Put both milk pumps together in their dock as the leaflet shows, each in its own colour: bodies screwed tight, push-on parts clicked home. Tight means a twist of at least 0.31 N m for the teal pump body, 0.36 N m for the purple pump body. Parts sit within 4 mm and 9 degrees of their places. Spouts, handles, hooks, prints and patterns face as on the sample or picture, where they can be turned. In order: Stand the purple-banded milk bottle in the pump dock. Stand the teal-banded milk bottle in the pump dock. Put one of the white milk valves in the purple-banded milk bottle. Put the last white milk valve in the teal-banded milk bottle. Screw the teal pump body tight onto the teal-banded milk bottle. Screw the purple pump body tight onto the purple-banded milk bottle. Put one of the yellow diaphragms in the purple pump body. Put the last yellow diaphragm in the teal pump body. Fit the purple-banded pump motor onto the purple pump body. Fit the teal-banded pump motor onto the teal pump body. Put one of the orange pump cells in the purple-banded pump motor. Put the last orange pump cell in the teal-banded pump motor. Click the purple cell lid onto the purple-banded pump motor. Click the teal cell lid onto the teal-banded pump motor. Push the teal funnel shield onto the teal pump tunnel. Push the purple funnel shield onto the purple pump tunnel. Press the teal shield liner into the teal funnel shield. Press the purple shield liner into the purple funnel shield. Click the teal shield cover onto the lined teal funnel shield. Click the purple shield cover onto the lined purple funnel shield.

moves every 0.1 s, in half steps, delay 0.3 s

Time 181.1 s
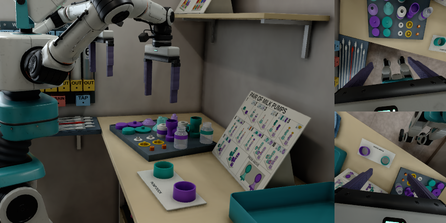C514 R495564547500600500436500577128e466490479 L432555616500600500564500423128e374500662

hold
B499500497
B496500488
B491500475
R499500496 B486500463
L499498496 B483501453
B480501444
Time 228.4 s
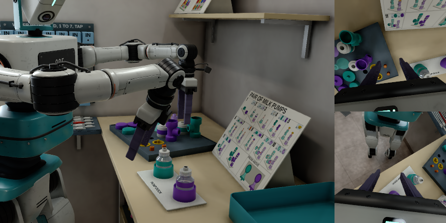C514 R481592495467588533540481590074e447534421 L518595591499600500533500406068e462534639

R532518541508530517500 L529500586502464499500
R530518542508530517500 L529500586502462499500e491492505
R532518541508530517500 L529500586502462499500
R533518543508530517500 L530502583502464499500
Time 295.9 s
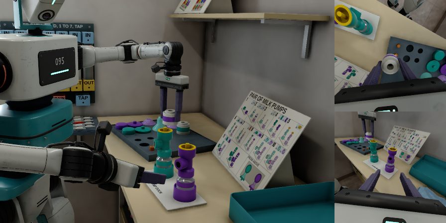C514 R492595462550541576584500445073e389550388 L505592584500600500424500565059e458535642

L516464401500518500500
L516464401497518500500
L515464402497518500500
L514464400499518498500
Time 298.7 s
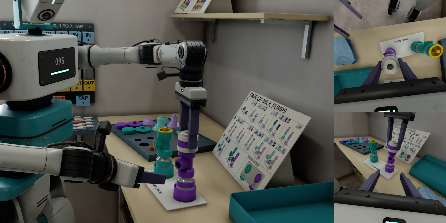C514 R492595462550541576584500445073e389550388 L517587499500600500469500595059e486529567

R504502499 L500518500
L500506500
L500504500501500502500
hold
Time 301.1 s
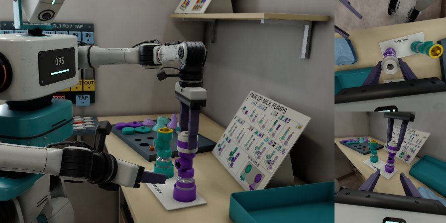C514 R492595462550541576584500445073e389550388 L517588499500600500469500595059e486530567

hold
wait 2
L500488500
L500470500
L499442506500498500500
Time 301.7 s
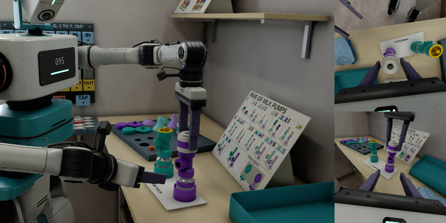C514 R492595462550541576584500445073e389550388 L517587499500600500469500595073e486530567

L500424516500496500503
L501438547500492500500
L502472580500484500500
L502500597501480502500e504504596
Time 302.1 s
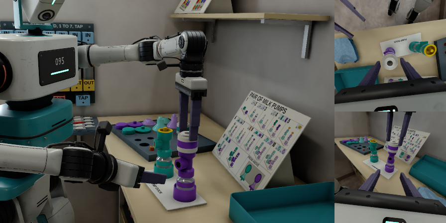C514 R492595462550541576584500445073e389550388 L517578500500600500468500595073e486526567

L502518600501480502500e500510597
L502524600501480502500e494518596
L501524601501480502500e487520594
L501524601501480502500e480518592
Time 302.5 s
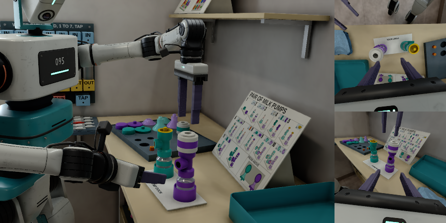C514 R492595462550541576584500445073e389550388 L518573518500600500456500590076e487524581

L501524601501480502500e477516584
L501524601500480500500e470514585
L502526600500478500500
L502524600501478502500
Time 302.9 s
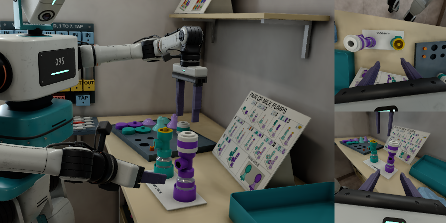C514 R492595462550541576584500445073e389550388 L518579540500600500443500582076e484528602

L502524600501480502500
L501524601501480502500
L501524601500480500500
L502524600500480500500
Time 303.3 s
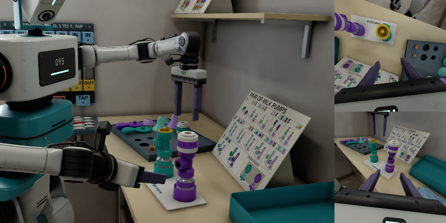C514 R492595462550541576584500445073e389550388 L519584562500600500430500572076e477531620

L502524600502480499500
L502524600503480500500e452502543
L502524600501480502500e455500540
L502524600500480500500e454502536
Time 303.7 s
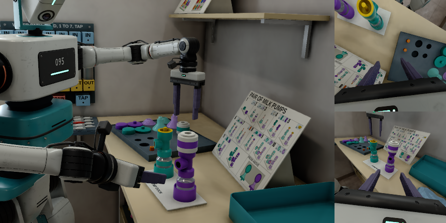C514 R492595462550541576584500445073e389550388 L519589585500600499420500560076e466535634

L501524601500480500500
L501522601502478499500
L502524600502478499500
L502524600500480500500
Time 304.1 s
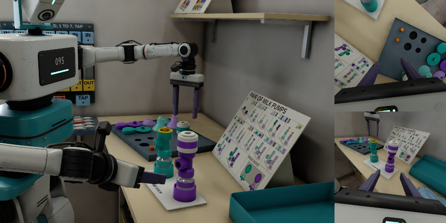C514 R492595462550541576584500445073e389550388 L520595607500600500412500547076e456535643

L502524600500480500500
L501526596502480499500
L501528588503482500500
L501528563503488500500
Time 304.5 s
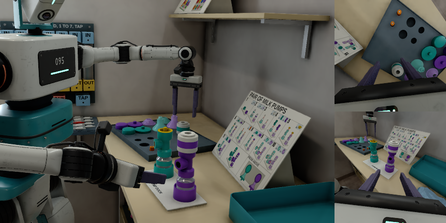C514 R492595462550541576584500445073e389550388 L520600629500600499405500532076e448536648

L502528534502494499500
L501520514
L499508506500498500500
L500500500
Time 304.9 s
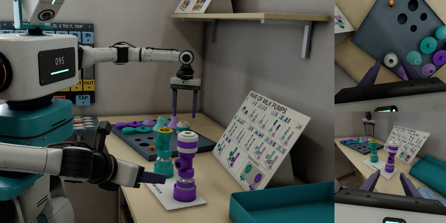C514 R492595462550541576584500445073e389550388 L520606646500600500402500521076e446537650

hold
hold
hold
L499516498
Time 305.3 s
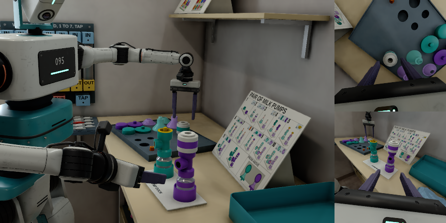C514 R492595462550541576584500445073e389550388 L520608647500600500402500520076e445538650

L499534498
L500546500
L500550500
L500544500
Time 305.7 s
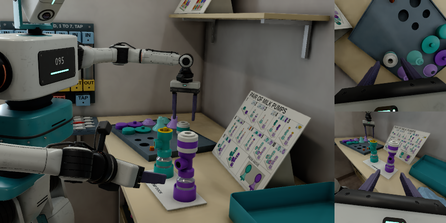C514 R492595462550541576584500445073e389550388 L520610647500600500402500520076e445538650

L500534500
L500518500
L500506500
hold
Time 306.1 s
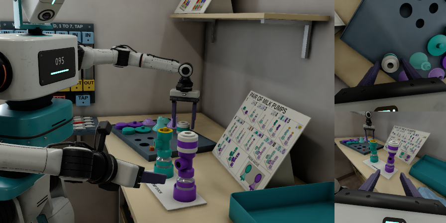C514 R492595462550541576584500445073e389550388 L520620647500600500402500520076e446540649

L500500500500500500472
hold
hold
hold
hold
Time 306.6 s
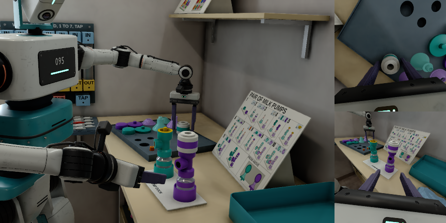C514 R492595462550541576584500445073e389550388 L520622647500600500402500520076e447541649

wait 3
L500478500
L499454496500502500500
L496432482500506500500
L493420462500512500500
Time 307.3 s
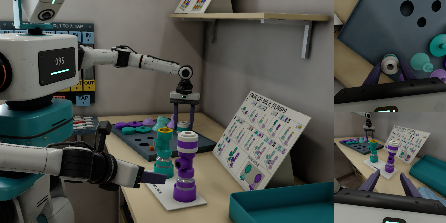C514 R492595462550541576584500445073e389550388 L520622647500600500402500520059e447541649

L488430436500520500500
L483448414500528500500
L483462404500532500500e509490498
L482470400500534503500e518490494
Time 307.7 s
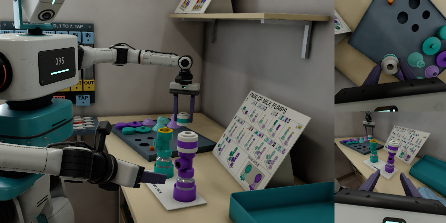C514 R492595462550541576584500445073e389550388 L519608643500600500403500525059e445538650

L481472395500532503500e525494490
L481472395498532501500e529496485
L481472398498534501500
L483472397498534501500
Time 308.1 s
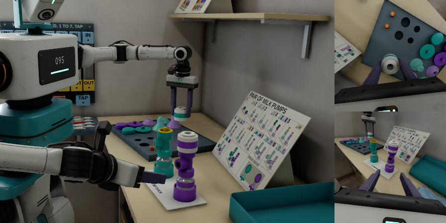C514 R492595462550541576584500445073e389549388 L516599622500600501412500547059e446536650

L483472397498532501500
L483472397500532500500
L481472398500534500500
L481472398498534501500e551484452
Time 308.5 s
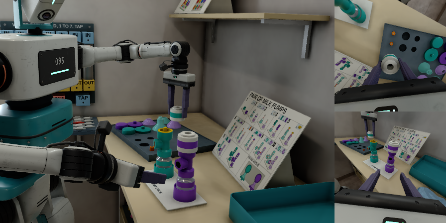C514 R492595462550541576584500445073e389550388 L511593600500600501426499568059e453535645

L483472397498532501500
L483472397500532500500
L481472398500534500500
L481472398498534501500
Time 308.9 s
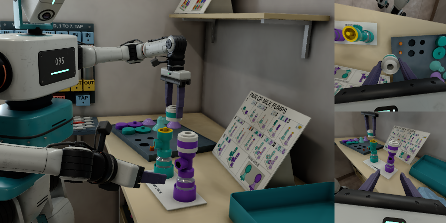C514 R492595462550541576584500445073e389550388 L507586577500600501446499584059e464533636

L482474402498532501500
L484480408498528501500e535482432
L488496433500520500500
L492510461499512498500
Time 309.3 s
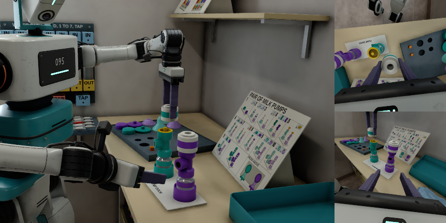C514 R492595462550541576584500445073e389550388 L503580554500600501469499595059e476530621

L496512482497506500500
hold
hold
hold
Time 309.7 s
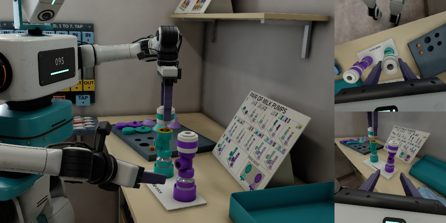C514 R492595462550541576584500445073e389550388 L500579539500600501485499599059e482528609

L501510502
L501522502
L500528500
L500528500
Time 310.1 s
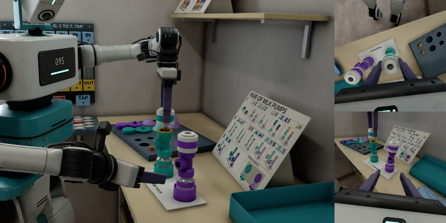C514 R492595462550541576584500445073e389550388 L500580538500600500486500599059e482529609

L500528500
L500528500
L498528501
L500530503
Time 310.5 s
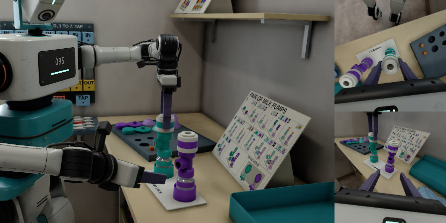C514 R492595462550541576584500445073e389550388 L500586538500600501485499599059e482532610

L500532503
L500530503
R503502500 L500518503
L500506503
